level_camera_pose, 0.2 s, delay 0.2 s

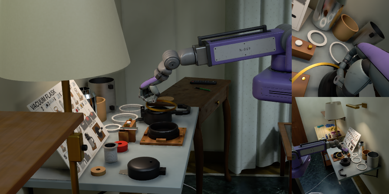R -11 594 1904, 2 100 -2, -86 2 50, 0, tips 18 41 103, 20 53 102, 7 32 71, -8 28 64, -17 31 56. Base. Camera 694, -1 28 96, 100 4 0
R497649726502600498414502550000t500500500i500500500m500500500r500500500l500500500 B500500500

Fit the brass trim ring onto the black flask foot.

R496648701500600498408500540000t504525479i506478479m500499501r500500499l500500501
